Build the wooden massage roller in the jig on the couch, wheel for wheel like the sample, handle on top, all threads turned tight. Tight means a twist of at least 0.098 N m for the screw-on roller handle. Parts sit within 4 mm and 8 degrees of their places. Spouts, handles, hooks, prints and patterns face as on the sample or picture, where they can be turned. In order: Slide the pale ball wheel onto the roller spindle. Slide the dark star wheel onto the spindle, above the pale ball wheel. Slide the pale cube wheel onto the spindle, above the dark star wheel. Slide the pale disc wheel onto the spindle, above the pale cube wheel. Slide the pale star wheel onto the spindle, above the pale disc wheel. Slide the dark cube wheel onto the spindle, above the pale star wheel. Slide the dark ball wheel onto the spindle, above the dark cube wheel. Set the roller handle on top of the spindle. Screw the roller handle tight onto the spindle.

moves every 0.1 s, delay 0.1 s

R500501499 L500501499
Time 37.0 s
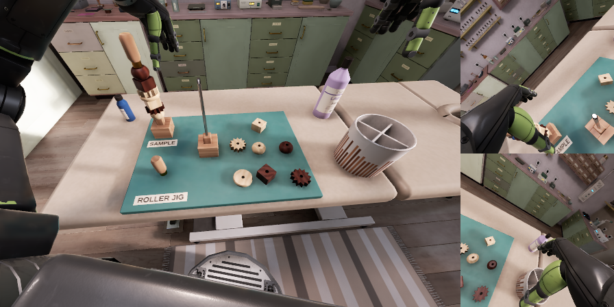C551 R569526332499600500516500599096t515488623i521606624m504606625r487607622l472604602e613516261 L458545364500600500484500401096t515512623i521394624m504394625r487393622l472396602e400540305

Rm500498500
Ri498500500m500481499r500489501l500498501
Ri496500500m500456485r500458494l502476507
Ri495500500m502445462r502437467l506446496
Rm502459456r503449447l507439468
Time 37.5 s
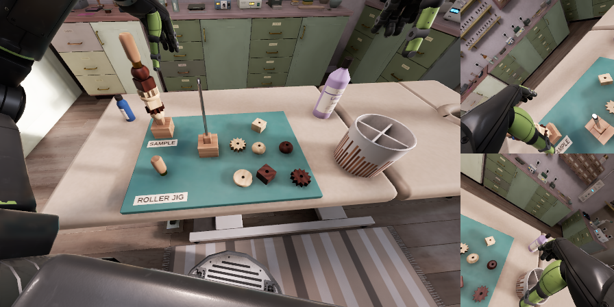C551 R569526332499600500516500599080t515488623i517606624m504561609r488563614l474577609e613516261 L458545364500600500484500401096t515512623i521394624m504394625r487393622l472396602e400540305

Ri498500500m502482469r502477457l505461455
Rl501489465
Rm500499494r500500496l500500486
Rm500500495r500500498l500502495
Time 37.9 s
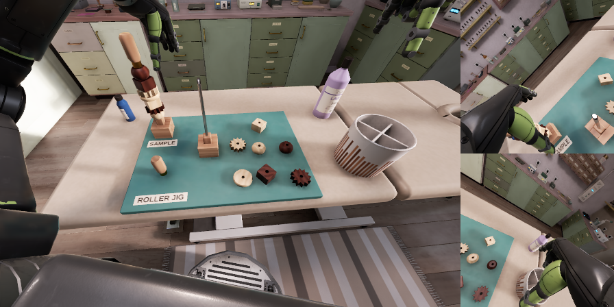C551 R569526332499600500516500599072t515488623i516605624m506543578r490540571l478538563e613516261 L458545364500600500484500401096t515512623i521394624m504394625r487393622l472396602e400540305

R500498498r500500498l500501497 L500498499
R500493498r500500498e498491500 L500493499e501491500
R500487499r500500498l501500498e499483500 L500486498e501483500
R500480499r500500498e499477501 L500480498e501477500
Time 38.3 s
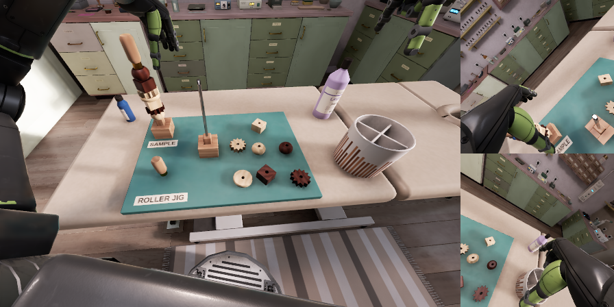C551 R569525332499600500516500599072t515488623i515605624m506544574r490540568l478539560e612516261 L458544364500600500484500401096t515512623i521394624m504394625r487393622l472396602e400539305

R500476499e498475501 L500475499e502474501
R500474499r500501499e497474501 L500474499e503474501
R500476498r500501499e497475501 L500476499e503475501
R500479498e498477501 L499479499e502477501
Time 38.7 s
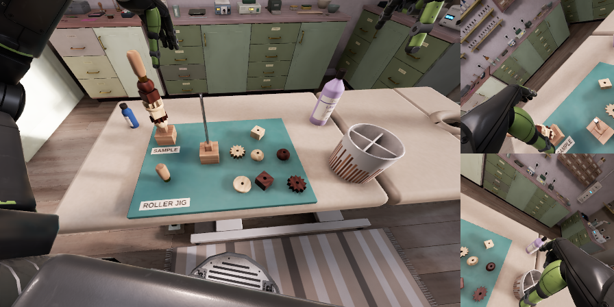C551 R569524332499600500516500599072t515488623i515605624m506543574r490540567l479539560e612516262 L458543364500600500484500401096t515512623i521394624m504394625r487393622l472396602e400539305

R500480499e498478501 L499480499e501477500
R500481499e498478501 L500481499e501478500
R500482498e499478500 L500481498e501478501
R500480498e499477500 L500480498e502477501
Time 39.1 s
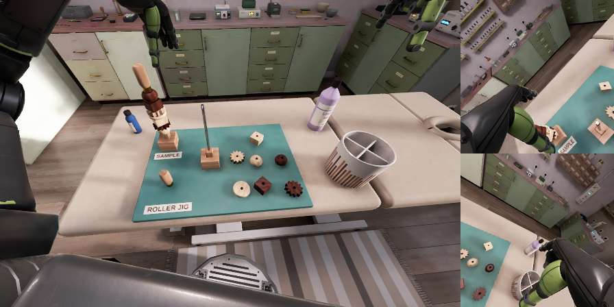C551 R569524332500600500516500599072t515488623i515605624m506543574r490540566l479539560e612516261 L458543364500600500484500401096t515512623i521394624m504394625r487393622l472396602e400539305

R500479499e498477501 L500479499e502477501
R500480499e498478501 L500480499e501477500
R500484499e499479501 L500484499e500479500
R500489498e501482500 L500489498e499483500
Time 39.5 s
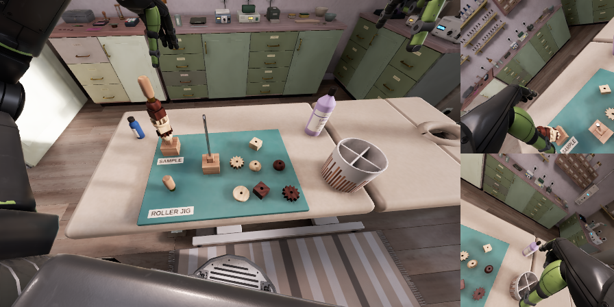C551 R569524332499600500516500599072t515488623i515605624m506543574r490540566l479539560e612516261 L458544364500600500484500401096t515512623i521394624m504394625r487393622l472396602e400539305

L500495498
hold
R500501499 L500501499
hold
